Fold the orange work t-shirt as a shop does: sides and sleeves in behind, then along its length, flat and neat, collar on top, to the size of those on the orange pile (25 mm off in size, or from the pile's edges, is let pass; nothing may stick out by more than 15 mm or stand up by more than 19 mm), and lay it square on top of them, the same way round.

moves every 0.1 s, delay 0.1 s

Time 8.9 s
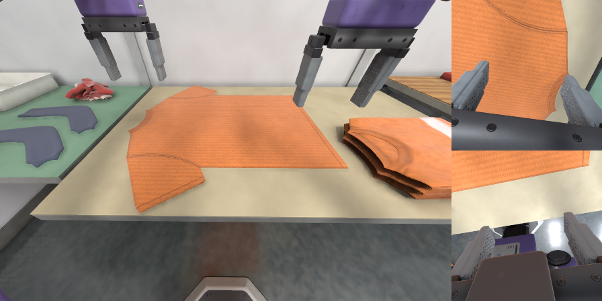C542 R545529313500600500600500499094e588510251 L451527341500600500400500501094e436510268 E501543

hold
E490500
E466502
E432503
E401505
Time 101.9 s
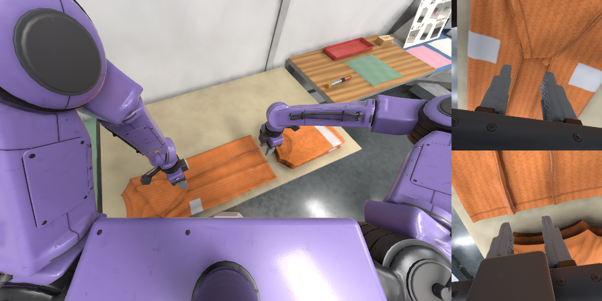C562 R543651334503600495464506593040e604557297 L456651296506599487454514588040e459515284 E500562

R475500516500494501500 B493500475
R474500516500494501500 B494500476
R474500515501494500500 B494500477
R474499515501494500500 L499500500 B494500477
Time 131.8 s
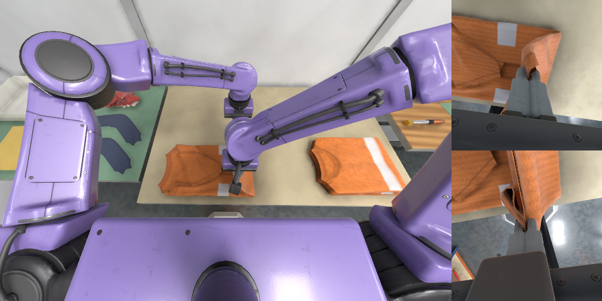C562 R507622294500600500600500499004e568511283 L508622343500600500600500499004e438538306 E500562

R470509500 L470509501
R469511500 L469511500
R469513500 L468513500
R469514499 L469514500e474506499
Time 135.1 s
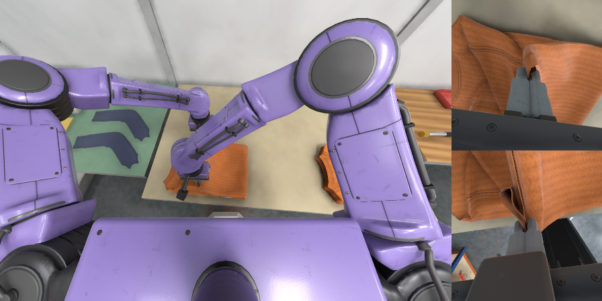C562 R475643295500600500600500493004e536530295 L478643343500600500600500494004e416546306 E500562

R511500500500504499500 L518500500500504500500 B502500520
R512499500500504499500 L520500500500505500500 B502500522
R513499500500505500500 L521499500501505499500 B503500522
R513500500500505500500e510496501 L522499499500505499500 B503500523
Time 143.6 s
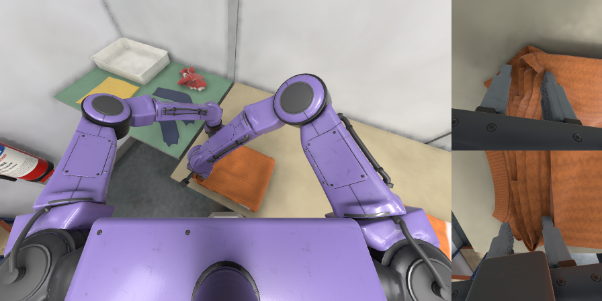C562 R467668310480597510587523456040e538556308 L490669353509599495589489455040e427571312 E500562

R486498508503500506500e504509503 L485499508
R487495507e503506502 L487494507501500502500
R488491506 L489489506
R491484504501500501500 L491481504501500502500
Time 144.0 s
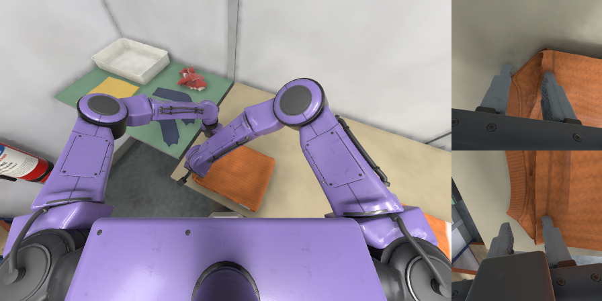C562 R463667313474596513586529457040e539558308 L485668356508600496589491455040e425570312 E500562

R494477502 L494475503e492486498
R499470501 L499470500501500502500e494483498
R504468498 L505469498
R510472495 L511472494501500502500
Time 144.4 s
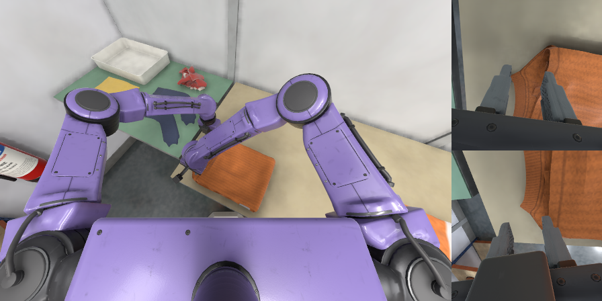C562 R461660313474596514585529457040e541553308 L484660357506600497589494455040e423564311 E500562

R515478493 L515477493
R512486493 L512486494
R507493496 L507493496
hold
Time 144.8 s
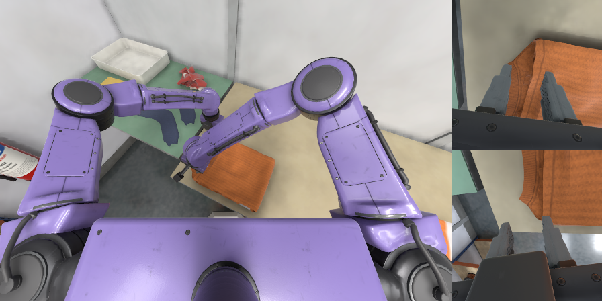C562 R465652311474595514585530457040e545547307 L487652355504600498589495455040e424560311 E500562

hold
hold
R505499498501497499500 L496499503500496500500
R511498496501494498500e509499502 L492499505499493500500
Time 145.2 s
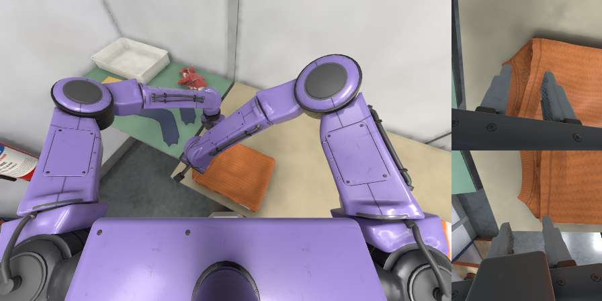C562 R465652311474596513586529457040e545547307 L488652355504600498589495455040e425560311 E500562

R515498494502490498500 L487498508499490500500
R517498494502489497500 L485498508499489500500
R518498493502487497500 L484498508499487500500
R519497494502487496500 L482497508499486500500
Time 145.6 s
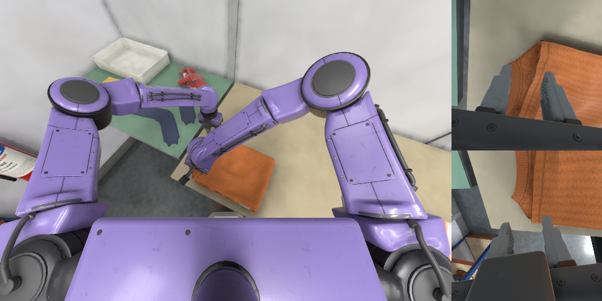C562 R470652309475596513590528467040e549545307 L484652357505600498594495466040e422559311 E500562

R520497494503486496500 L481497508499485501500
R521498494503485496500 L481497508500485501500
R522498495503484496500e518497501 L481497506499484500500
R522498497502484496500 L480497505499483500500
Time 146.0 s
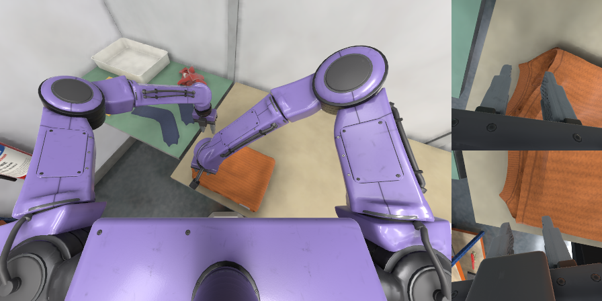C562 R477651307477597512596525484040e554543307 L477651360505600498598495482040e420558310 E500562

R523498497502483496500 L480497504499482500500e487498496
R523498498502483495500 L480498503499482500500
R523497500503482495500 L479498502499481500500
R523498501503481495500 L478498500499481500500
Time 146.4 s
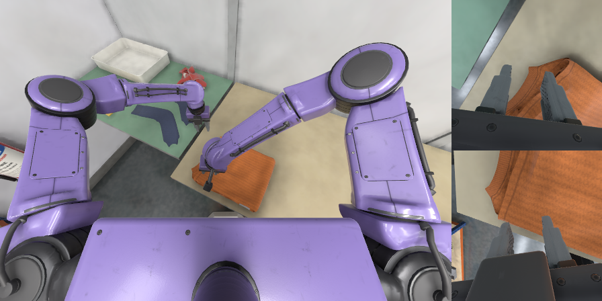C562 R485650306479597510598520504040e560542307 L471650361505600497600495503040e415557308 E500562

R523498502503480496500 L478498499498480500500
R523498503502480496500e522501499 L479498497498480501500
R523498504502480495500e522502499 L479498496498479501500
R523499505502479495500 L480498494499479501500
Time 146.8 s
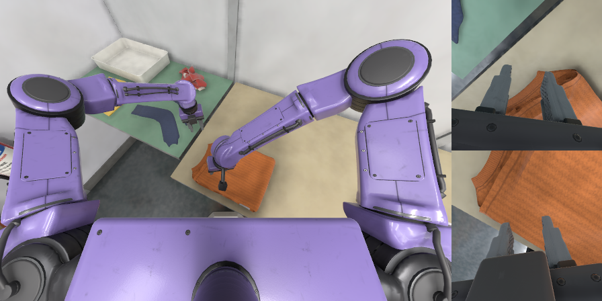C562 R492649307482598509595515527040e568542307 L463649361506600497596495526040e411554306 E500562

R522499507502479495500 L480499492498478500500
R521500509502478495500 L481499491498478500500
R519500510502478495500 L482500489498478500500
R519500511502477495500e518506499 L482500488498477500500
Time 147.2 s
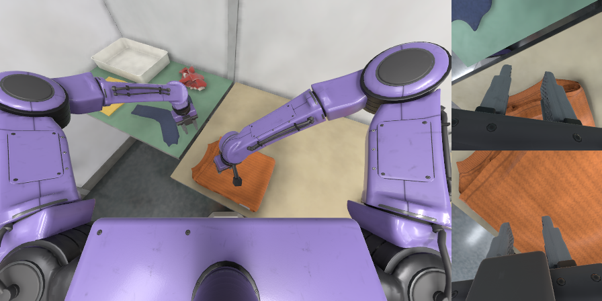C562 R500649310485599507586509550040e574542306 L457649358507600497586496550040e407551304 E500562

R518500512501477496500 L483500486498477501500
R517500514501477496500 L484500485498477501500
R516501515501477496500 L486500483498477501500e488491490
R514501516501477495500 L487501482498477500500
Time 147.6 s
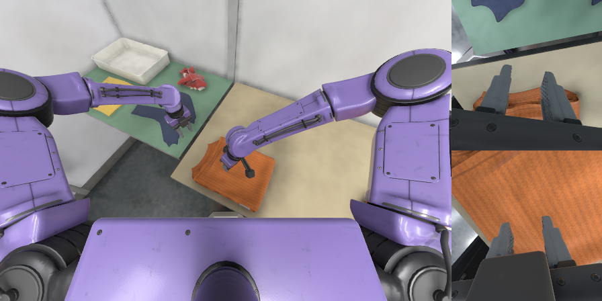C562 R506649314488599505570504571040e580545306 L451649354507600497570498571040e403547300 E500562

R513501517501477495500 L488501481498477500500
R511501518501477496500e508511501 L489502480498477500500
R510502518501476496500e509511501 L491502479497477500500
R509502519500476496500e506512502 L493502478497476501500
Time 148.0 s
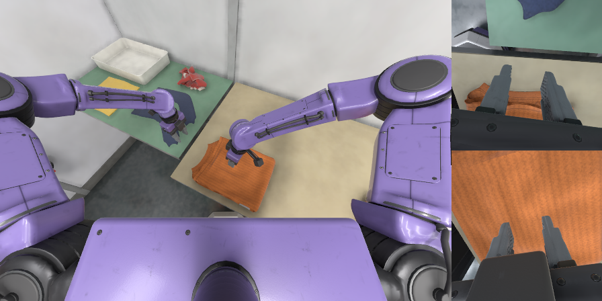C562 R510650320492600504548501587040e583548306 L447650347508600497548499588040e400544297 E500562

R507503519500476496500 L495502478497476501500
R505502520500477496500 L495502478498477501500
R503503520500477497500 L497503477498477500500
R502503521500477497500 L498503477498477500500
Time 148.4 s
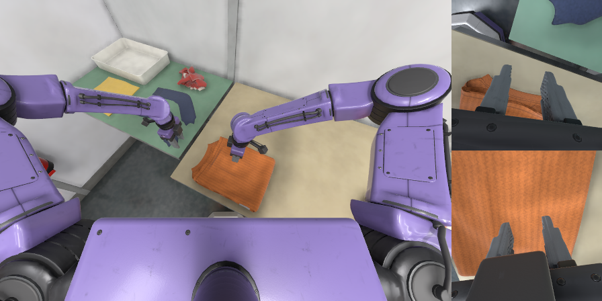C562 R512651326496600502522499597040e583552307 L445650340508600496522502597040e399540294 E500562

R501504521499477497500e497513504 L501503476497477500500
R499504521499478497500e494514505 L503503477497478501500
R497504520499478497500e493515505 L505504477497478501500
R496504520499478497500 L505505477497479501500
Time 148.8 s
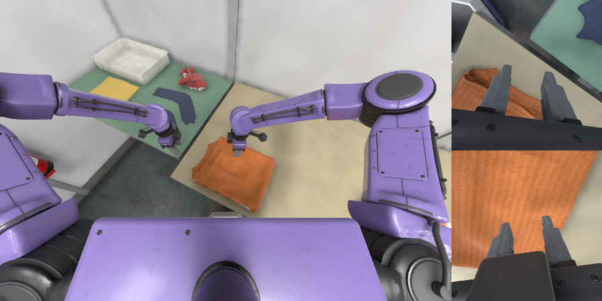C562 R512652333499600500496500600040e581556309 L445652332509600496496505600040e401535293 E500562

R494504519499479498500 L507505477497479500500
R492504519499479498500 L508504478498479500505
R491504518499480498500 L510504479498480501500
R490505518499480498500 L511504480498480501506
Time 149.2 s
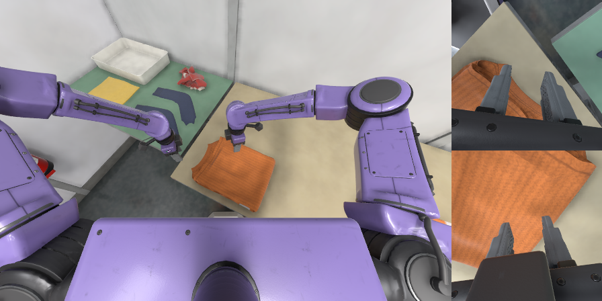C562 R510653340502600498471502596040e577560310 L448653325510599496471507596045e407530293 E500562

R490505517498480498500 L513505481497481501500e521491505
R488505517498481498500 L514505481497481500505e521492505
R487505516498482498500 L515505481498482500500e523493505
R486505515499483498505 L515505483498482500505
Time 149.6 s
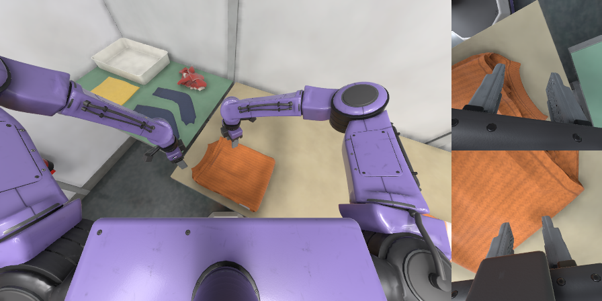C562 R507655346505600497450506587040e570565312 L452655318510599495450509586055e415527295 E500562

R486504514499483499500 L516505484498483500500
R485504513498484499506 L517504485498484500505
R486504513498484499500 L517504486498485500500
R485505511498485499505e479517500 L517504487498486500505
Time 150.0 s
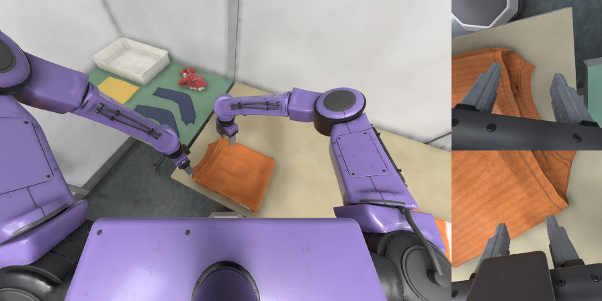C562 R502656350508600495434509575050e562569313 L458656313510599495434511575065e424525296 E500562

R485504510499486499500 L516504488498486500500
R485505509499487499505 L516504489498487500505
R486504509499488499500 L516504490499488501500
R487504508499490499500 L515504491499490501500
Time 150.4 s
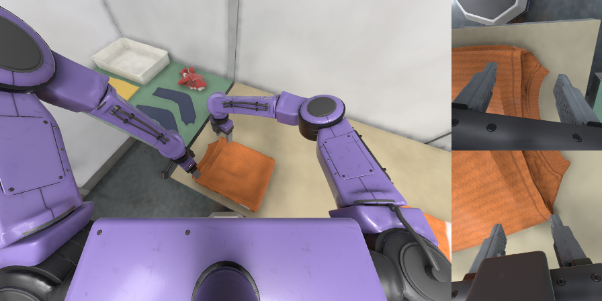C562 R497658354510599495423511563060e555574312 L463658309511599494423512563075e433524297 E500562

R491502505499493500500 L510503494499493500500
hold
hold
hold
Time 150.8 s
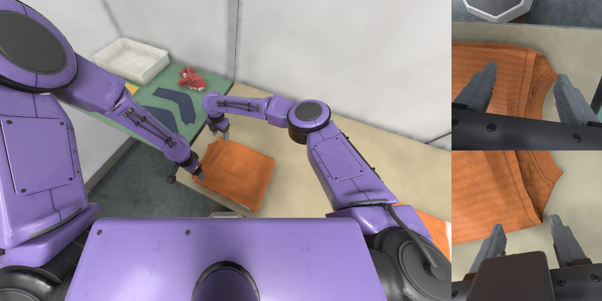C562 R494659356511599494418512557060e552576312 L466659307511599494418512556075e436525298 E500562

hold
hold
R499503501500499500500 L500502500500499500500
R497506501500498500500 L499506501500498501500
R495510501500496500500 L498509502500496501500
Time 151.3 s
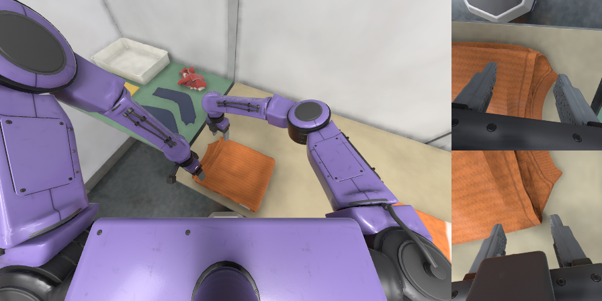C562 R494659356511599494418512556060e551576312 L466659307511599494418512556075e437525298 E500562

R495512502500495500500 L498512502500495501500
R495513502499495500500 L498513502500495500500
R496514502499495500500 L498514501500495500500
R497514501499495500500 L499514501500495500500
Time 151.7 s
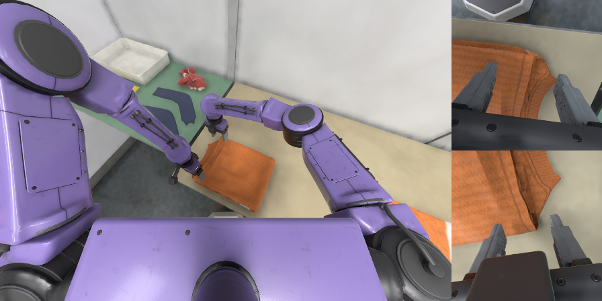C562 R492663356511599494415512552060e547580310 L465663308511599495415512551075e440528300 E500562

R497514500500495501500 L499513500499495501500
R498512501500495501500 L500512500499495501500
R499510501500496500500 L500509500500495501500
R500506500500497500500 L500506500
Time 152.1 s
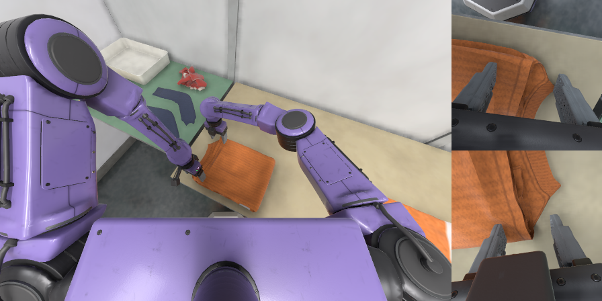C562 R491668357511599494412512546060e545583310 L465667308510599494412512546075e443531302 E500562

hold
hold
R500500500
hold
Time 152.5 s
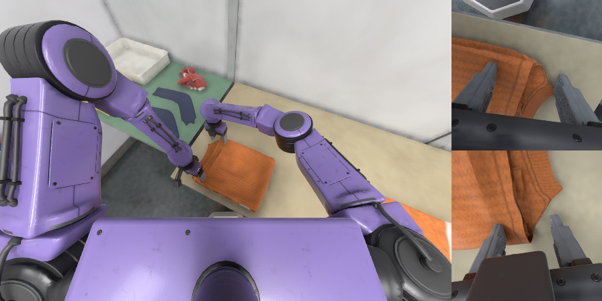C562 R491669357511599494411512545060e545583309 L465669308510599495411511544075e444532302 E500562

hold
hold
hold
L500500500
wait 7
R500503500 L500503500
R500506500 L500506500500500501500
R500509499 L500509500
R501509500 L500510500
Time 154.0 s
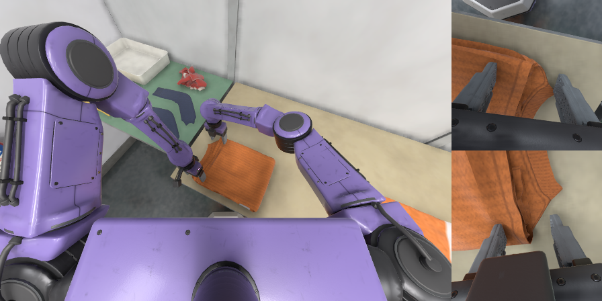C562 R491670357511599494411512545060e544584309 L465670308509599495411511545075e445533303 E500562

R501509500 L500509500
R500508500 L500508500
R500506500
R500505500 L500504500
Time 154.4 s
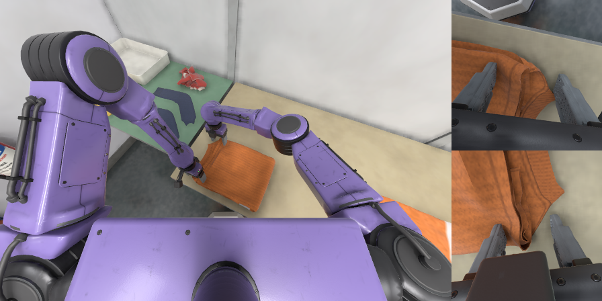C562 R491672357511599494411512545061e543586309 L465672308509599495411510544075e447535304 E500562

R500504500
hold
hold
R501504500500500500495 L501504499500500500494
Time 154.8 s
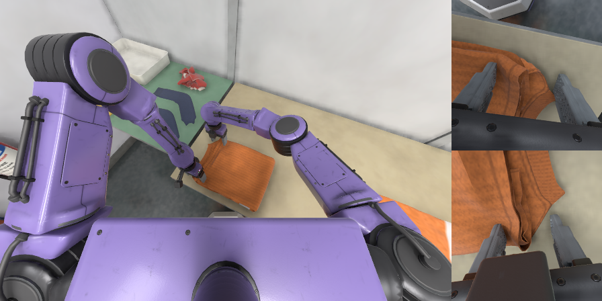C561 R491673357511599495411512545060e543586309 L465673309509600496411510544075e447535304 E500562

R502504499499500499491 L503504499499500499490
R503504499 L504503498
R502504499499500499495 L504503498499500498492
R503504499499500499500 L505504497
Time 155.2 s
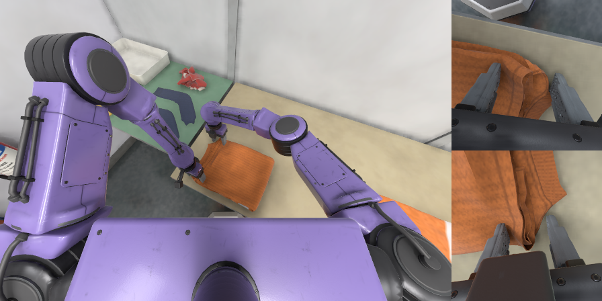C561 R492672357512599494412514545047e543586309 L466673308510599495411511544057e447536305 E500562

R503504499499500499496 L505503498499500499495
R504504498499500498500 L506503497499500499500
R504504498499500498495 L505503498498500498494
R504504498499500498500 L505503498
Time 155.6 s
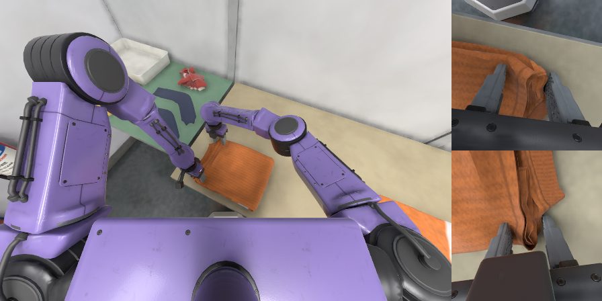C561 R493672356514599493412516545038e542586309 L467672307512599495411513544046e446536305 E500562

R503504499499500498496 L504503498498501498494
R504504499499500498500 L505504498499501498500
R504504499499500498495 L504503498498500497494
R504504499499500498500 L505503497498500497500
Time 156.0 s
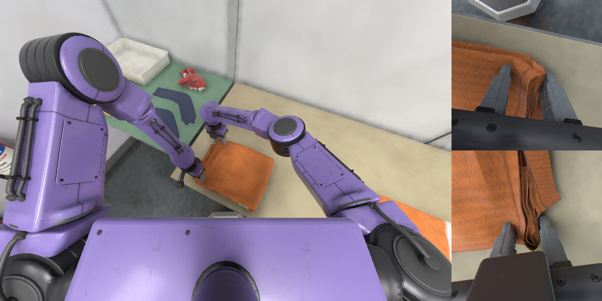C561 R494672356517598491412519544030e542586308 L469672307514599493412516545035e442537306 E500562

R503504499499500499495 L504503498498500497494
R503503499 L505503497498500497500
R503503498500500500494 L505503498498500498493
R504503498 L505503498
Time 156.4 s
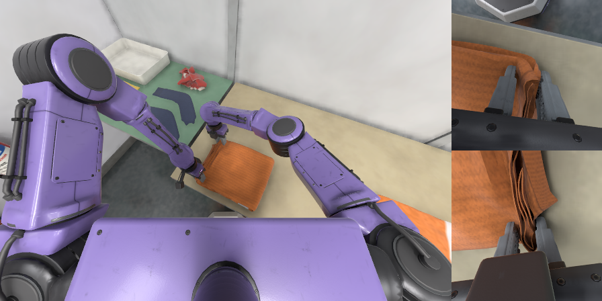C561 R495672355519598491413521544021e542586309 L470672306518598491412520544023e438538306 E500562

R503504499500500500495 L504503498499500500494
R504504499 L504503498
R503504499500500500494e507503500 L504503498500500500492
R504503498 L504503497
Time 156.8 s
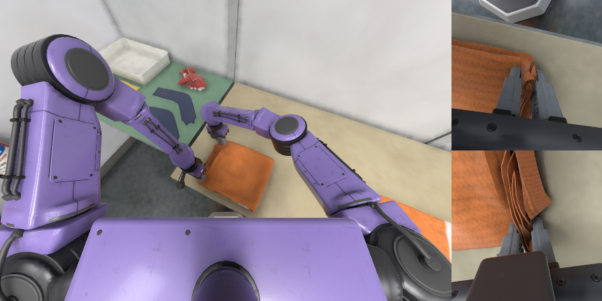C561 R496672355519598491413521544013e543585309 L471672306519598491413521544014e439538306 E500562

R503504498500500500493 L504503498500500500493
R503504499500500500493 L503503498499500501493
L502504499499500501495
L501504499499500501495
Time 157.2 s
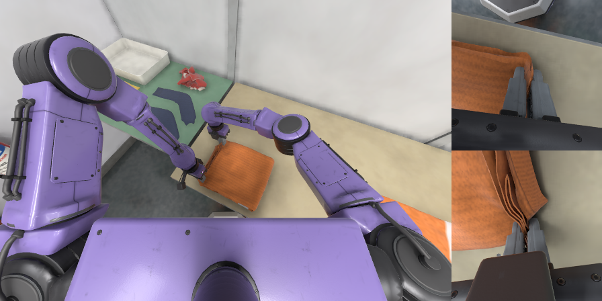C561 R496672354519598491413521544009e545585309 L472672305519598491412521544009e440537306 E500562

L501504500
hold
hold
R502499500 L501499500
R502494499 L501495499
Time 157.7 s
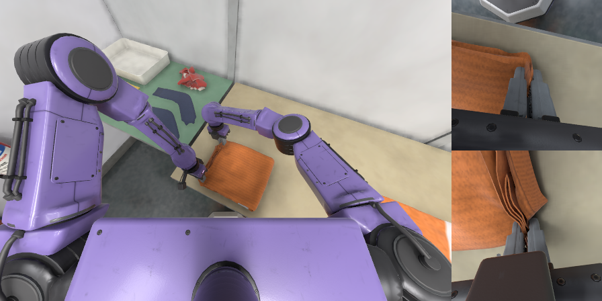C561 R497672354519598491413521544009e545585310 L472672305518598491412521544009e440537306 E500562

R503489499500500501500 L502490499500500501500
R503485499 L502487498
R504482499501500502500 L503483498501500501500
R504479498 L504480498501500501500
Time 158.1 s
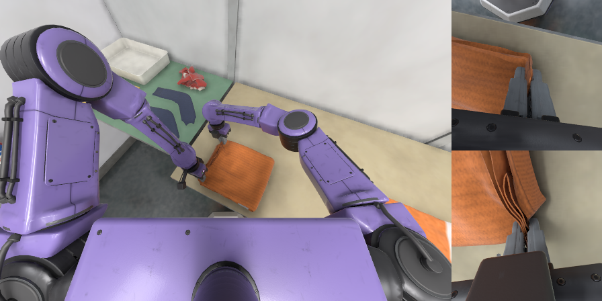C562 R498667354518598491413520544009e549581310 L473667304517598491412520544008e440533303 E500562

R505477497 L505477498
R506475497500500501500 L506475497500501501500
R507474496500500501500e520485503 L507474496500500502500
R508473496500500502500e521484503 L508473495
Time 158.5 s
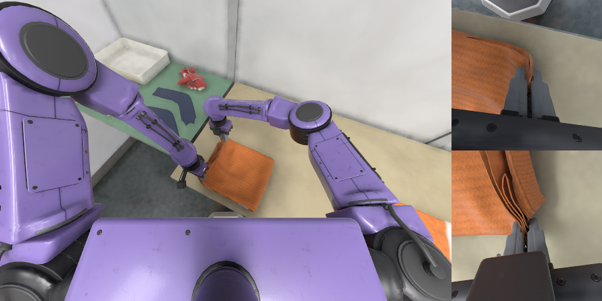C562 R499659353516598492412518544009e555575312 L475659303516598492412518544008e440526298 E500562

R509473496 L509473495501500502500
R510472496501500501500 L509472495
R510472495501500501500 L509473495
R509473494 L510473495500500501500
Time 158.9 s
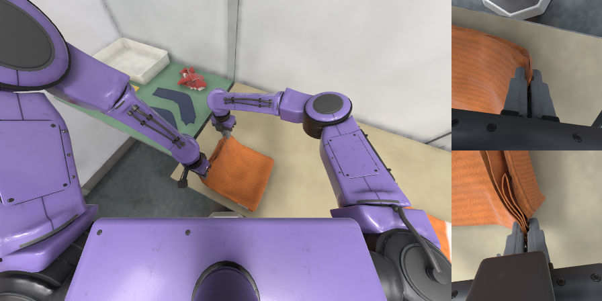C562 R502650351514599493412516545009e562569313 L477650302514599493412516544008e440518292 E500562

R509475495500500501500 L510475495500500501500
R510476495500500501500 L510476495e494486484
R510478496 L509479495500500501500e493489486
R508482496500500501500 L508482495e494491488
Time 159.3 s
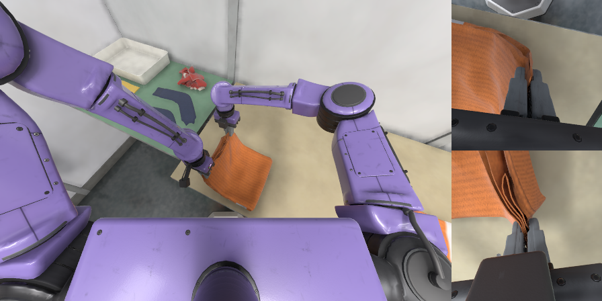C562 R506642350513599494412514545009e567562312 L481642300513599493412515544008e438513286 E500562

R505488497 L505488497e496494493
Le498497497
hold
hold
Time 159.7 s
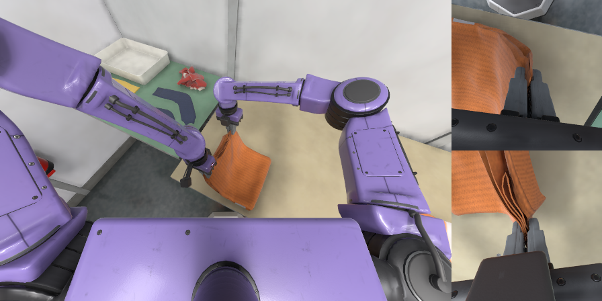C562 R507639349512599494412514545009e570561312 L482639299513599493411514544008e438512285 E500562

hold
hold
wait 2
R503496500 L502495498501500501500
R507491499500500501500e511497498 L505491496
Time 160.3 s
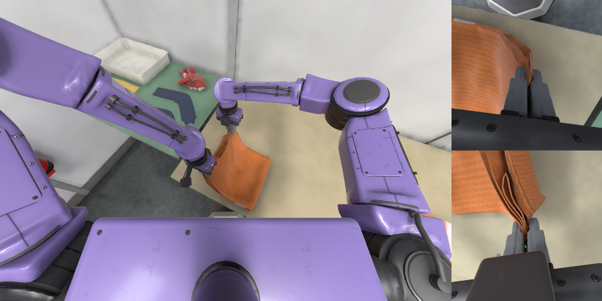C562 R507639349512599494412514545009e570560311 L482638299512599494411514544008e438511284 E500562

R510485497501500502500e517495497 L508486494501500502500
R511482495 L510483493501500502500
R512479494501500503500 L511480493501500502500
R513478494501500503500 L512478493501500502500
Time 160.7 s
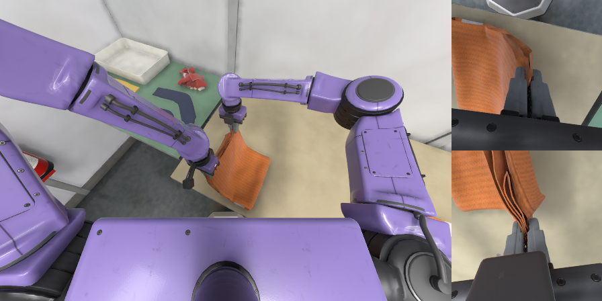C562 R510633348510599495411511545009e575558310 L485633298510599495411511544008e439508279 E500562

R513476493501500503500 L513476493501500503500
R513474493502500503500 L514474492501500503500
R514472493 L515472492501500503500
R514470493501500503500 L515471492501500503500
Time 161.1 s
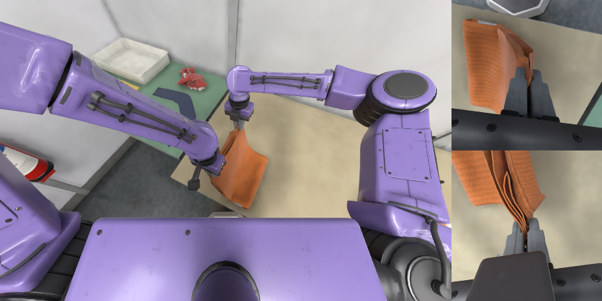C562 R515625345507600497411507545009e583553307 L490625295507600497411508544008e440504273 E500562

R514470493501500503500e522488488 L514470493501500503500e495492483
R514469493501500503500e522489488 L513470493501501503500e492495487
R514469493501500503500 L513469493501500503500e489497492
R513469494501500503500 L513470493501500503500e488499496
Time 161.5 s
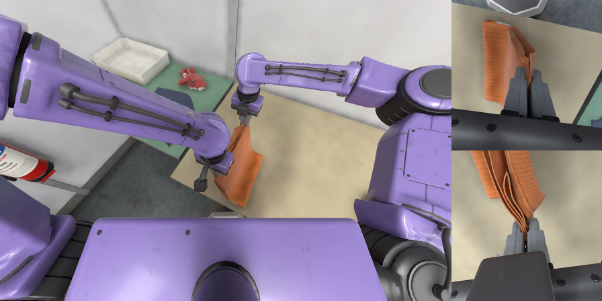C562 R520615343503600498411503545009e591549303 L494615293503600498411504545008e437502268 E500562

R512470494501500503500 L512470494501500503500e488500499
R511471495501500502500 L511471494501500503500e488501502
R510473495 L510473495e487502504
R509474496 L509475495e487504507
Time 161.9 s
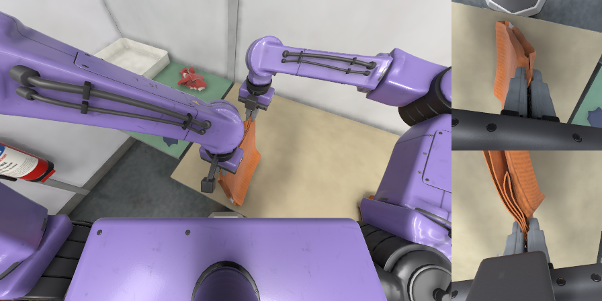C562 R524605341500600500411500545009e596545299 L498605291500600500411500545008e433502268 E500562

R508477496 L508478496e487505509
R507480496 L507480497e488506510
R505484497 L504484498500501500500e489506510
R504488498500501500500 L501488499e490506509
